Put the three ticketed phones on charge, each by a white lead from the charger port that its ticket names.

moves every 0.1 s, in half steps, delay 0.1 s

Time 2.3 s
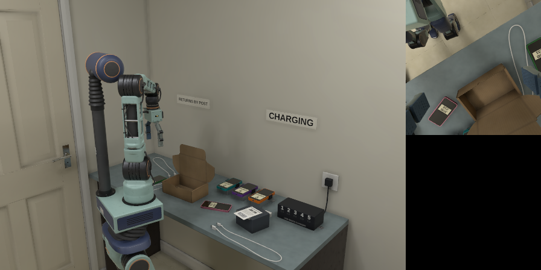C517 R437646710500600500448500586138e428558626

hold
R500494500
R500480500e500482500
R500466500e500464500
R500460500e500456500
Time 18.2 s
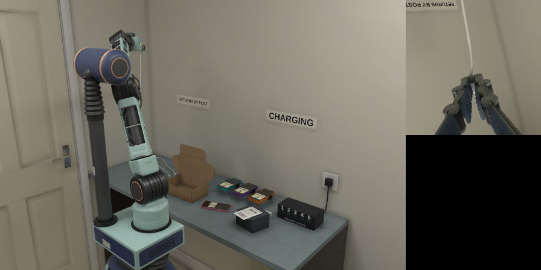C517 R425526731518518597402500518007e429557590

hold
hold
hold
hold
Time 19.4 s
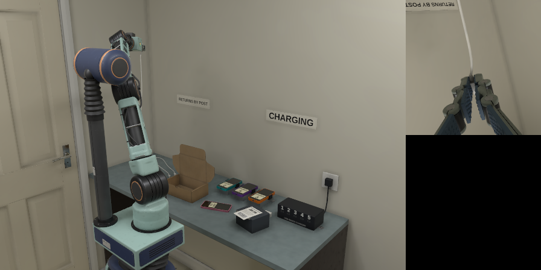C517 R425526731518518597402500518007e429557590

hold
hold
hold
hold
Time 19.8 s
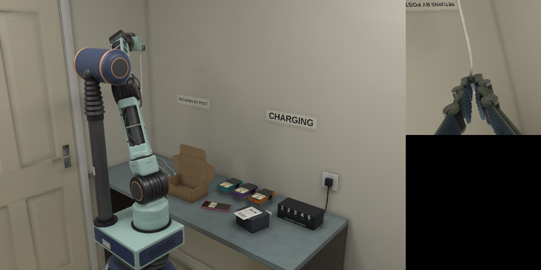C517 R425526731518518597402500518007e429557590

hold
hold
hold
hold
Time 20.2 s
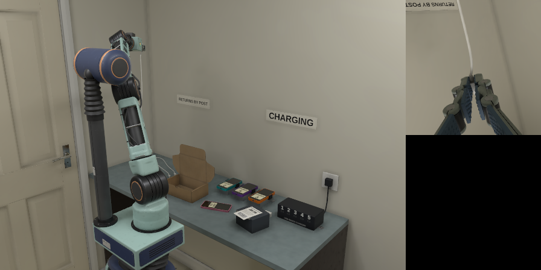C517 R425526731518518597402500518007e429557590

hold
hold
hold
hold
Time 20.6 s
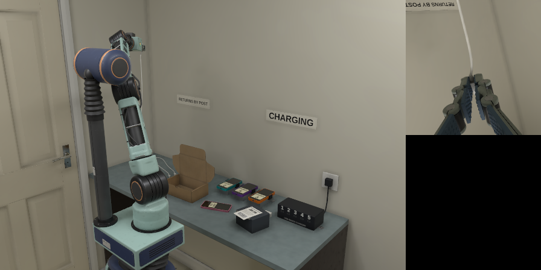C517 R425526731518518597402500518007e429557590

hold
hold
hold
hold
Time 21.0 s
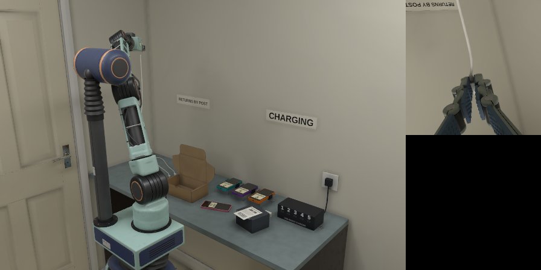C517 R425526731518518597402500518007e429557590

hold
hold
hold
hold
